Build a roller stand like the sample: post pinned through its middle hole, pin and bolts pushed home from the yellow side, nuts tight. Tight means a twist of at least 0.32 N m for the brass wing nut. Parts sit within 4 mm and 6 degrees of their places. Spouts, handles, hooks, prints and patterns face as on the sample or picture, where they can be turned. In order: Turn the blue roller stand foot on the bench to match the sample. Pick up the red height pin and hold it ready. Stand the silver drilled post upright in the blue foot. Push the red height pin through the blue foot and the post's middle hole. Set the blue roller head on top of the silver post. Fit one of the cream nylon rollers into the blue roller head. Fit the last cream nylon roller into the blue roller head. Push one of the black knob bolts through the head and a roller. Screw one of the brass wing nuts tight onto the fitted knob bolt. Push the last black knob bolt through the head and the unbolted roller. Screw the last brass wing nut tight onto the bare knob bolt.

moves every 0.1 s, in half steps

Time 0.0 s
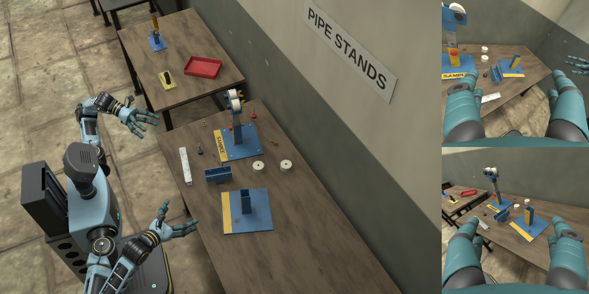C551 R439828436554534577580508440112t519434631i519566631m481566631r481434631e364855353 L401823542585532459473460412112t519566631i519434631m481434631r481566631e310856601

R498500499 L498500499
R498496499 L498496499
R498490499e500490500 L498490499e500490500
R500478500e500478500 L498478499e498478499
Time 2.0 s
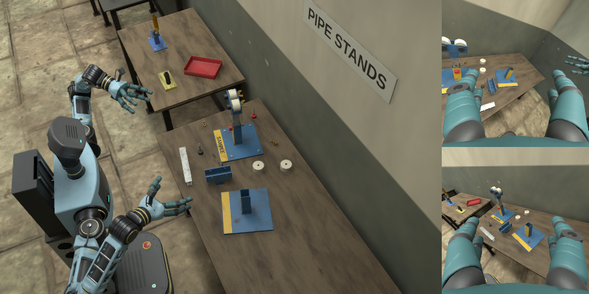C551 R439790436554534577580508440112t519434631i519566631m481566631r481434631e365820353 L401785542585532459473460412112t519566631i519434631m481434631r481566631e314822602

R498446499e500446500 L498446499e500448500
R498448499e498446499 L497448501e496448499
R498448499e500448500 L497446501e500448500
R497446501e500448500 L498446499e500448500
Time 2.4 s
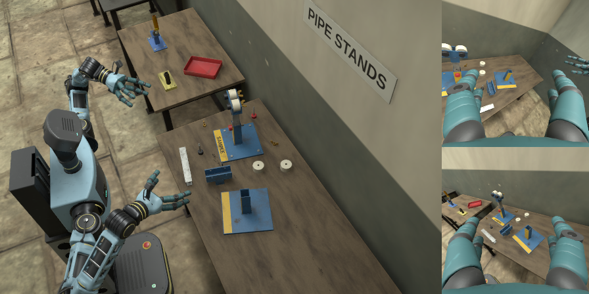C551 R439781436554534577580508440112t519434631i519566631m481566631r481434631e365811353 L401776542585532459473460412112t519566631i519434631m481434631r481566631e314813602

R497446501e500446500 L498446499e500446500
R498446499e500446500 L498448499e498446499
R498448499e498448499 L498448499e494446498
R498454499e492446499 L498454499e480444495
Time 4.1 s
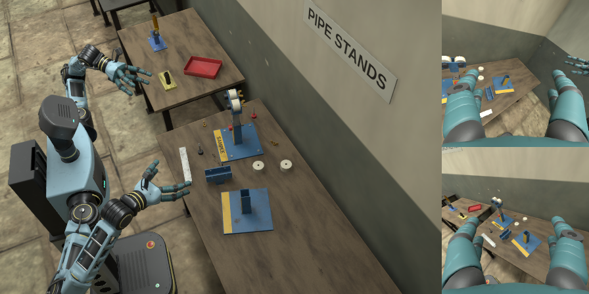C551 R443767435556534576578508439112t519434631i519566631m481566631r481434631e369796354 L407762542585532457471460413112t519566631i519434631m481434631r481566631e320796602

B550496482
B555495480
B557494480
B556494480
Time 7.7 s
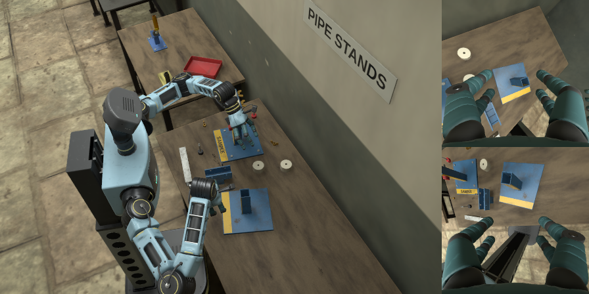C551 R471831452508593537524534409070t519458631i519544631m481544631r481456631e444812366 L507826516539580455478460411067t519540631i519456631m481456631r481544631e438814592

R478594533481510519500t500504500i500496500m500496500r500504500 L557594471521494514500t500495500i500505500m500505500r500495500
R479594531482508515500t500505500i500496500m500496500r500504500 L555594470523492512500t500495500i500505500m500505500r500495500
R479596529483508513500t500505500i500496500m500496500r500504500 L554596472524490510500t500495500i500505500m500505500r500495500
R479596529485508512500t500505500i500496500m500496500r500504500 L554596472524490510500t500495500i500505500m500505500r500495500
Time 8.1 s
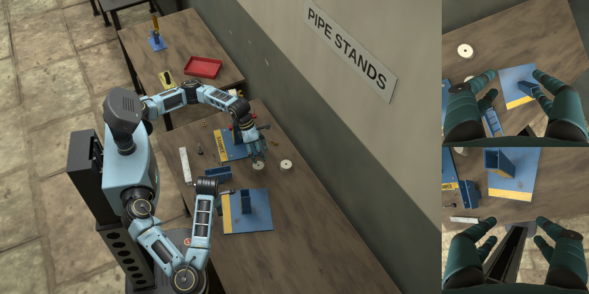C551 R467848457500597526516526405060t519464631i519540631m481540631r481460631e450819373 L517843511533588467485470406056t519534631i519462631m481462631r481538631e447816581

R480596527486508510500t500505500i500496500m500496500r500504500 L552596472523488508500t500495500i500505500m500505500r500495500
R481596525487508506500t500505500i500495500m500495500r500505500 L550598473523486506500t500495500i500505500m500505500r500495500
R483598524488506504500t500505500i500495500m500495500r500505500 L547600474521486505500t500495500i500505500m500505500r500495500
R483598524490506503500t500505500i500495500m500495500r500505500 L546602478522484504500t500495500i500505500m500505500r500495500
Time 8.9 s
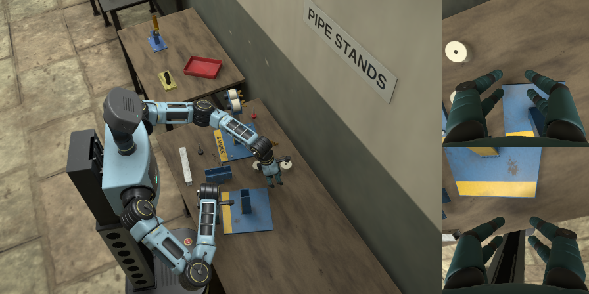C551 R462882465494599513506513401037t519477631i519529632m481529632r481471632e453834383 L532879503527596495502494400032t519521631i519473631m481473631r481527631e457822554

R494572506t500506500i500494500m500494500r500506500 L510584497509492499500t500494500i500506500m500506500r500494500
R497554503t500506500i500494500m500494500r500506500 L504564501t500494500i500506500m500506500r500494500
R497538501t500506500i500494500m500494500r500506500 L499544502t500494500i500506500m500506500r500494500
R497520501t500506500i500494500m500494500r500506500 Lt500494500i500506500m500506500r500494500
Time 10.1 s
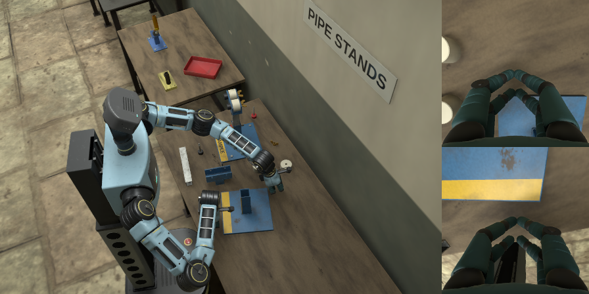C551 R462894466494599512505513401000t519495632i519510632m481509632r481491632e451838384 L533893502528596500505499400000t519505632i519492632m481493632r481507632e457826547

Rt500505498i500493497m500493497r500507497 L495496502t500496498i500506497m500504498r500496498
Rt500506497i500491495m500492496r500508496 Lt500497498i500505497
Rt500503498i500496497m500497498r500503498 Lt500496498i500506497m500505498r500495498
Rt500503498i500494497m500496498r500504498 L497498501
hold
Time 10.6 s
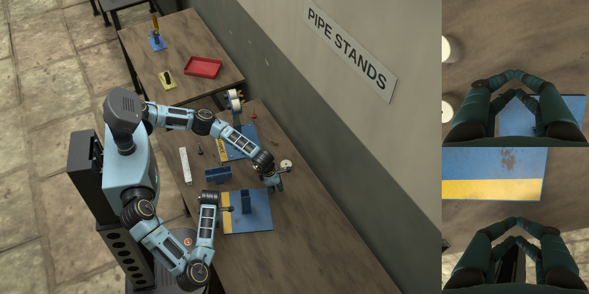C551 R462893466494599512505513401000t519496631i519508631m481506631r481494631e451838384 L533893503528596500505499400000t519504631i519492631m481494631r481507631e457826547

Ri500494498 Lt500497499
R497504501 L497502501i500505498m500504498r500496498
R499510502 L496510501
R499522502i500495498 L494522500t500497498
R502534501t500503499 L492534497
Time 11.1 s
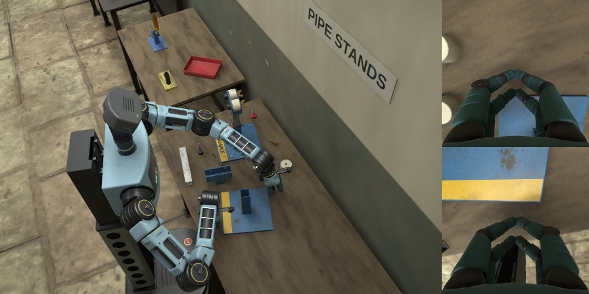C551 R462895466494599512505513401000t519496631i519508631m481506631r481494631e451839384 L533894503528596500505499400000t519505631i519492631m481494631r481507631e457827547

R504540501 L492538497
R506538500t500502499m500496498r500504498 L492538499
R506530500 L489530500
R508522501 L487522502t500498499i500504498
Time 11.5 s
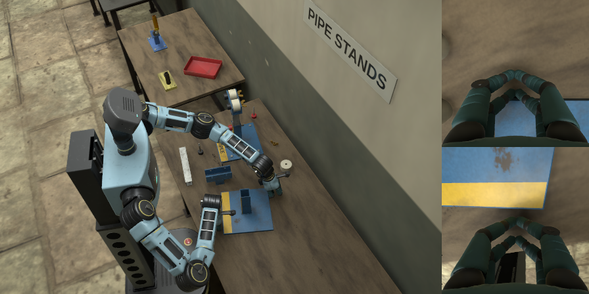C551 R463902466494599512505513401000t519495631i519508631m481506631r481494631e450841385 L532901502528596501506499400000t519505631i519492631m481494631r481507631e456830545

R510514501 L485514501
R510506501 L487506502
R512502496498496499500i500496498 L489502502497496501500i500504498
R519500483498488499500 L489500507497490501500
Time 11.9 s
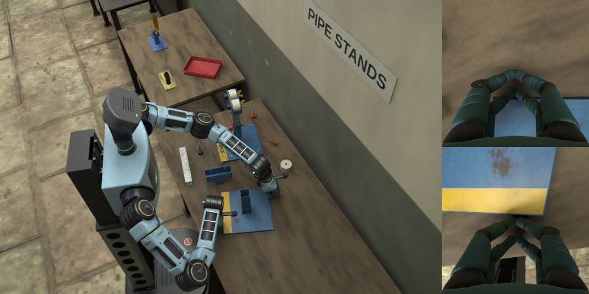C551 R465903466494599512506512401000t519495631i519507631m481506631r481494631e450841385 L530902502528596500506499400000t519505631i519492631m481494631r481507631e455831546

R525500471496482499500m500497498r500503498 L490500511495482502500m500503498
R530500462496476499500t500508496i500490495m500489495r500511495 L489500513495476502500r500496498
R537498454496474499500t500519489i500475484m500474483r500526483 L489500513494472504500
R545498450496472499500t500529479i500465470m500462469r500538469 L486500514494470504500r500496498
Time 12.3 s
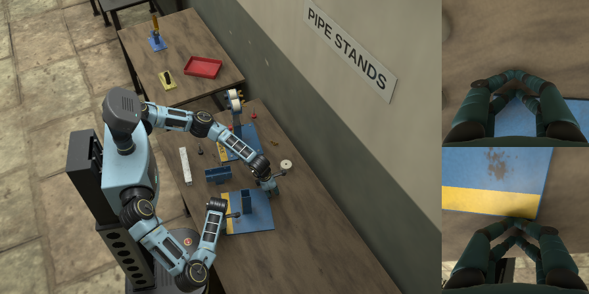C551 R468904461492599510519511402000t518493631i519503629m481505630r481495630e450838383 L529902504527596501518496402000t519505631i519492631m481494630r481507631e455831548

R553498446495470496500t500530478i500465469m500462467r500538467 L483500513494468504500
R555498447495468496500 L479500512494468504500r500496498
R558496448493468495500t501530479i500466471m500463468r500537468 L473500510494466504500t500498499
R560496449493466495500t501531479m500462468r500538468 L470500508492464506500
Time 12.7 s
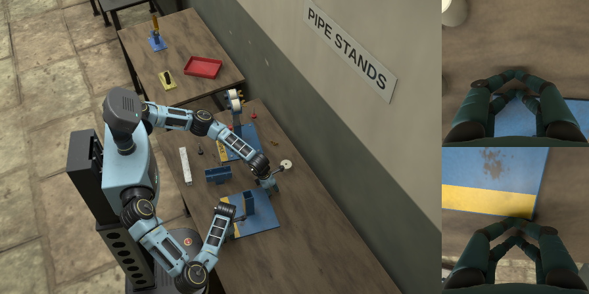C551 R475904453491599505537508408000t518493631i519502628m481505630r481495630e450835380 L527902507525597502536493407000t519505631i519492631m481494630r481507631e454832551

R564498450494464494500 L466502507492462506500
R566498451494464494500i500466471 L465502505492462506500
R569498454494462494500 L461502501492462504500i500503498
R572498457494462494500 L458502498490460503500
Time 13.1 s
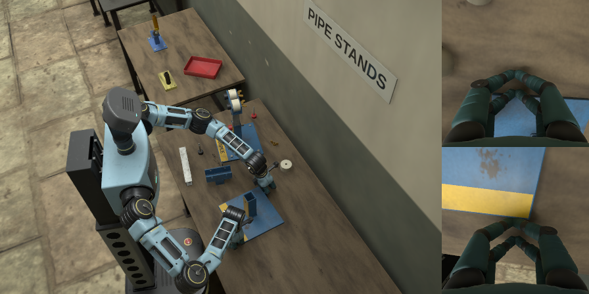C551 R484903444492600500557504418000t518493631i519501628m481505630r481495630e451832379 L523902510523597504556490418000t519505631i519492631m481494630r481507630e453833555

R575498461496460492500 L455502495490460503500
R576500465496460492500 L455502490490460503500r500497499e485522520
R576502470496460492500i500469474 L452502485490460503500
R576502476496460492500 L451502483490460503500
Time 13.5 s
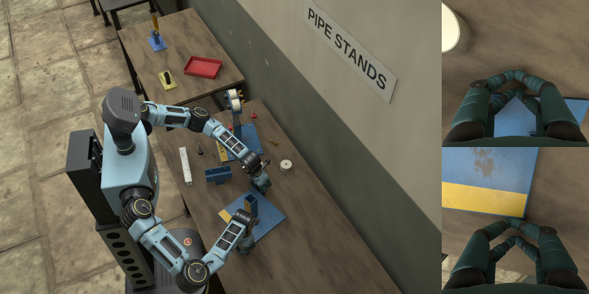C551 R494903437495600496575501434000t518492632i519499626m481505630r481495630e453830380 L517902511522597505574486434000t519505631i519492630m481493630r481507630e450836560

R498502499500502500500 L503500499500502500500
hold
hold
Ri500467472
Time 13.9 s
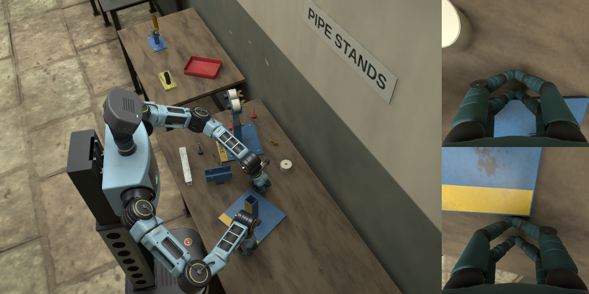C551 R495903437495600496575501434000t519493631i519501628m481505630r481495630e453830379 L518903510522597505574487434000t519505631i519492630m481494630r481507630e450836560

hold
hold
R496494499t500531479i500468473m500464469r500536469 L499498502
R493486495t500525484i500475480m500470477r500530477 L502496505
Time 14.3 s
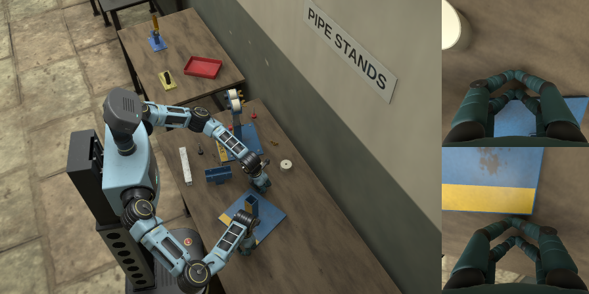C551 R494903437495600496575501434000t519493632i519501628m481505630r481495630e453830379 L517902511522597505573486433000t519505631i519492630m481494630r481507630e450836560

R489464494503500499500t500519489i500483488m500478485r500522485 L506484508
R484440497508500496500t500513493i500491494m500487492r500513492 L509468512
R487428508517504487500t500506497i500500499m500497497r500503497 L508446513497500501500
R491432520529506476500t500502499i500504501m500501499r500499499 L504430512495504507500
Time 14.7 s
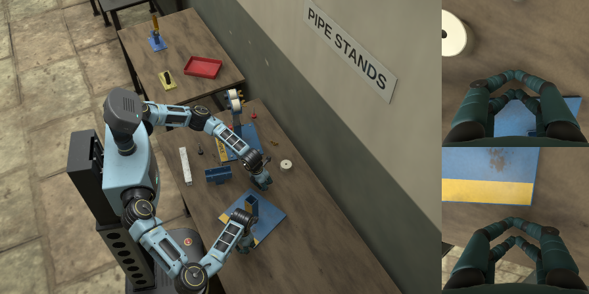C551 R492895437498600500574502433000t519493631i519504628m481506630r481494630e450826375 L519898512522597504573486433000t519505631i519492630m481494630r481507630e451834562

R500444532539508467500 L499430510490508511500
R507456534543508462500 L493444508486510514500
R508480530538508465500 L492476506487510512500
R508504524530506470500t500497501i500507502m500506502r500494502 L492508504490506509500
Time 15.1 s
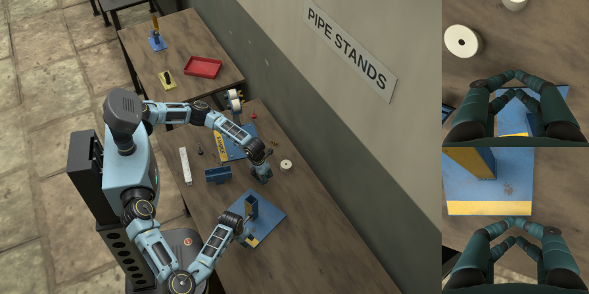C551 R494887442519596522571502430000t519493631i519507629m481507629r481493629e442822367 L519888513515599497571487431000t519505631i519492630m481494630r481507630e451830564

R504524514518504479500t500498501i500505502m500503502r500497502 L495528502
R502532507t500500501i500503502m500502502r500498502 L497530501
R499528504504500495500t500502500m500499501r500501501 L497522501
Ri500499500m500497500r500503500 L497510501500502500500
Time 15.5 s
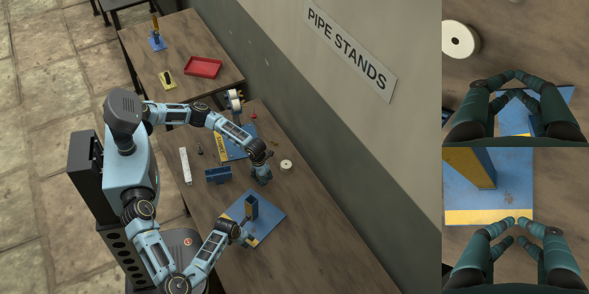C551 R495891444528592529570501429003t519492632i519511631m481510631r481490631e439823366 L518893514513599495570487430000t519505631i519492630m481494630r481507630e451832564

Rt500502499i500498500m500496500r500504500
Rt500503499i500499499m500497499r500503499
Rt500514492i500481490m500481489r500519489
Rt500524484i500467477m500467475r500533475
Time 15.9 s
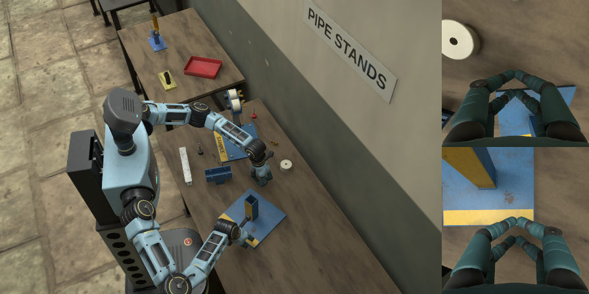C551 R495892444528591529571501429000t519496630i519508630m481506630r481494630e439823366 L518893514513599495570487430000t519505631i519492630m481494630r481507630e451832564

R498502499t500526481i500463470m500464468r500536468 L497502501
R499508502t500519487i500471479m500471478r500529478 L497508501
R499518502t500512492i500479487m500480486r500520486 L496518499
R501530504t500506496i500488493m500489493r500511493 L494530498
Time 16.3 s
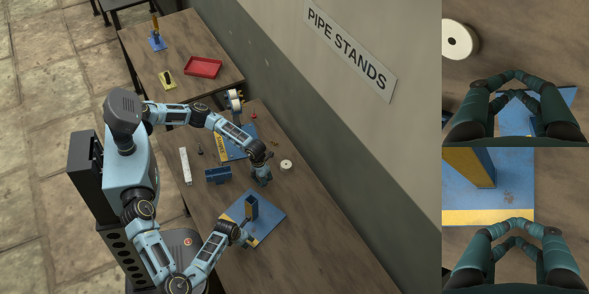C551 R495894444528591529571501429000t519498629i519507629m481505629r481495629e439824366 L518895513513599495570487430000t519505631i519492630m481494630r481507630e451832563

R502538505t500499500i500498499m500498498r500502498 L492538497
R502538507t500497501i500503500m500502500r500498500 L492538497500498500500
R504534508m500502500r500498500 L493534495
R506524508 L489526494
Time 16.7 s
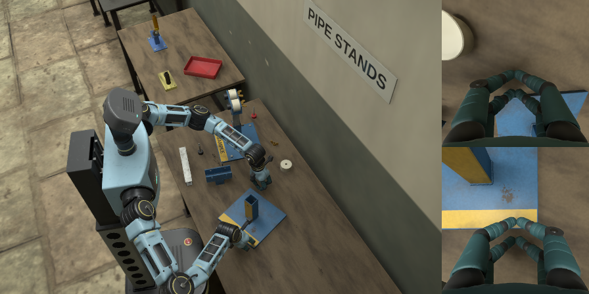C551 R495900445528591529571502429000t519494630i519510629m481508629r481492629e440827368 L517901513512599495570488430000t519505631i519492630m481494630r481507630e450835562

R507516509t500507496i500489495m500490494r500510494 L490516492
R506508508t500519489i500473484m500474483r500526483 L490508492
R506502506500498500500t500525483i500465473m500466472r500534472 L489502494500498500500
R515498501497490501500t500518488i500474481m500474481r500526481 L485500495498492499500
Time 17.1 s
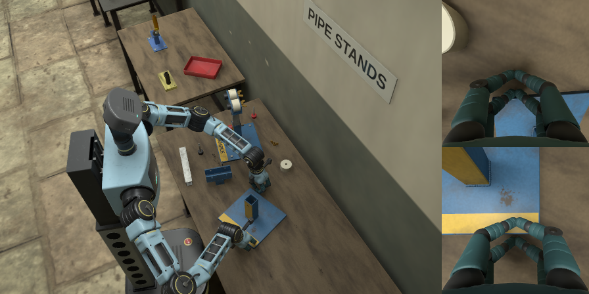C551 R497903446528591530571502429000t519497628i519507628m481505627r481495627e441828370 L516904511513599495571487430000t519505631i519492630m481494630r481507630e450836561

R525498494493484502500t500511493i500482489m500482489r500518489 L480498495499484497500
R534498489491478501500t500505497i500491495m500491495r500509495 L478498496499478497500
R540498489489474500500t500499500i500501500m500501500r500499500 L472498495499474497500
R546498491489470500500t500496501i500505501m500506502r500496501 L468500489498472499500r500496498
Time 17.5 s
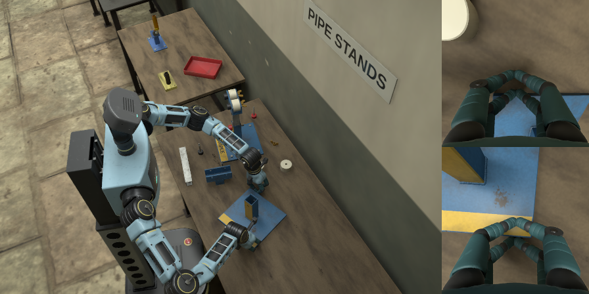C551 R501903444522593528578500438000t519496628i519508628m481503626r481491628e444828371 L514903512515599496578486439000t519505631i519492630m481495630r481508631e448837564

R551498493489468500500t500497501i500504501 L464500483496470499500
R555500494488466498500t500499500i500501500m500507503r500503499 L461500478496468499500
R559500495489466496500t500513494i500482490m500492495r500520489 L458500475496466499500
R558500499489464496500t500523486i500468478m500480484r500533476 L457500472496466499500
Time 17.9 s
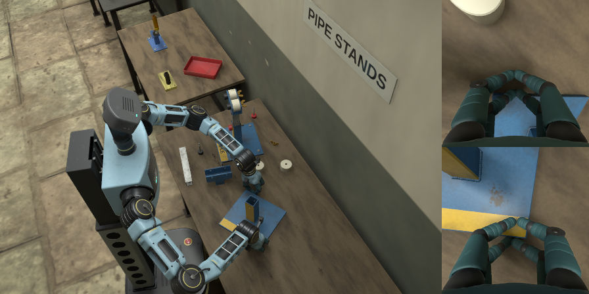C551 R508903442516596524589497454000t519496628i519508627m481500624r481489628e449829375 L509903511517598499588484455000t519505631i519492630m481495630r481508631e446839566

R556498503489464496500t500524483i500466473m500475479r500538470 L456500470496464501500
R555498507489464496500t500523484i500466474r500538471 L455500465496464501500
R553498512489464494500t500523485m500477483r500539471 L454500463497464501500
R552500516489464494500 L454500461498466499500m500501500
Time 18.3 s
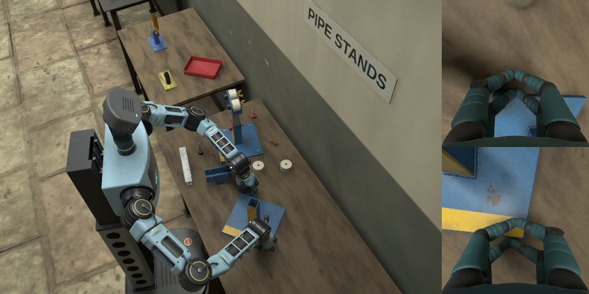C551 R517903441511598519596494474000t519498627i519507627m481497622r481490628e455829381 L502903508518598502595483475000t519505631i519492630m481496629r481508631e444841566

R548500521489466494500t500523485i500465474m500476483r500540471 L454500461498466499500
R545502524490468492500m500476482 L457500459496466501500r500496498
R539504527490468492500t500523485m500476481r500541469 L459500460496468501500
R534504529492470493500i500464473m500476481r500542468 L461500459496470501500
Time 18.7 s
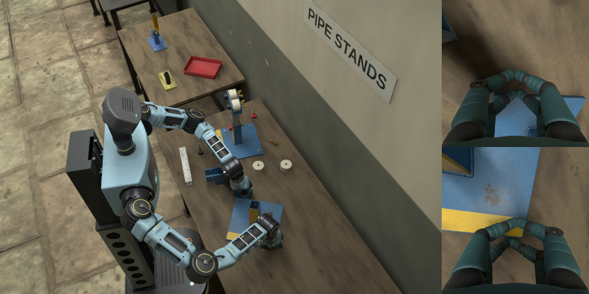C551 R523903441510599513599491492000t519498627i519508628m481496623r481489630e460829388 L497903505518598505598482492000t519505631i519492630m481497629r481509631e443844565

R529506531494472494500t500523485 L465498460497472501500m500499500
R527506533493476495500m500475480 L467498461497476501500r500495498
R521506531495478496500t500523485r500543467 L472498465497480501500
R513508528t500524485i500463473 L481498470496488501500
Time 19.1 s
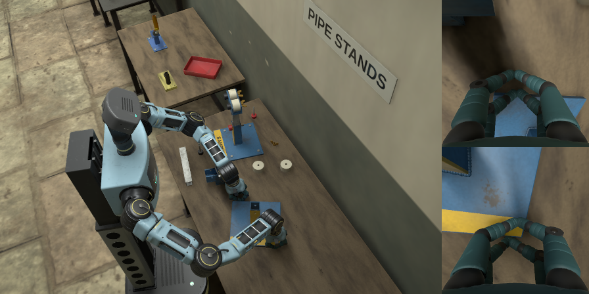C551 R528902443511599509599488510000t519499627i519508628m481496624r481489631e463829393 L491903502517598509598482510000t519505631i519492630m481497629r481509631e442846562

Rm500475479r500544466 Lm500498500
Lr500496498
Ri500462472
Rm500474478
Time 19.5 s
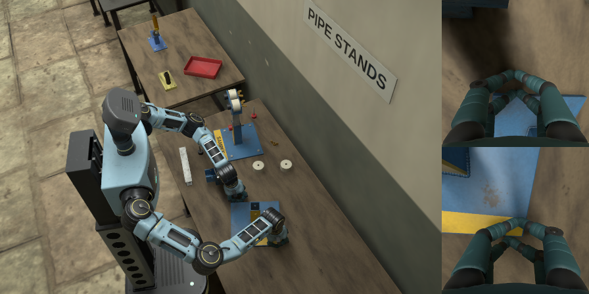C551 R529902444512599509598487513000t519500628i519509629m481496624r481489631e464829394 L490903501517598509598482513000t519505631i519492630m481495629r481509630e442846562

Ri500462471
L499494491t500501499i500501499m500498500r500499499
L499486497t500508500i500495500m500491501r500506500
R495508513 L498458506t500514501i500488501m500485502r500512501
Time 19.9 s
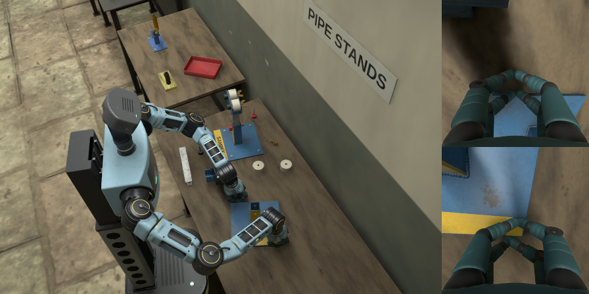C551 R529902444512599509598487513000t519500628i519509629m481496625r481490631e464829394 L490903501517598508598482513000t519507630i519491630m481494629r481509630e442846562

L495424515499502497500t500514501i500488501m500485502r500512501
R496508511 L495392528503506492500t500508501m500487502r500508501
R496506511 L494370540505512487500t500503500i500497500m500495500r500503500e513448547
R497506509 L494358547507518481500m500499500e517432555
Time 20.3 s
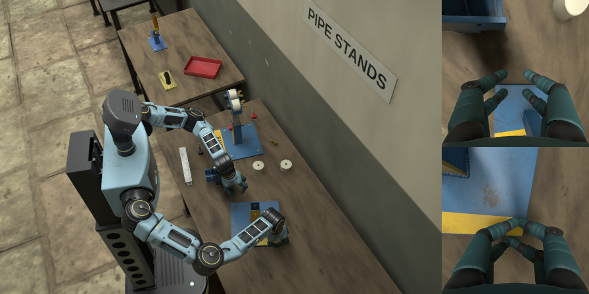C551 R529902444512599509598487513000t519500628i519509629m481496625r481490631e464829394 L489887504521597508597478510024t519520631i519480631m481479631r481520631e444841568

L495354551507520479500m500501500e517414561
L493356555510522478500t500499500e512406563
R497504508 L493356561512522477500m500501500r500499500e505392565
L494358566512524477500i500501500m500502500e492394565
